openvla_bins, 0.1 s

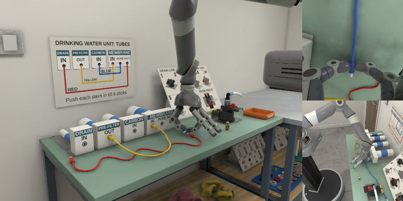R 159 134 1008, 3 99 13, 83 5 -55, 6, tips 0 -17 157, 30 126 155, 0 12 159, -30 126 156. Camera 356, -1 -98 -21

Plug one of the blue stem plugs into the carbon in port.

126 120 119 126 141 133 0 128 128 128 128 128 128 128 128 128 128 128 128
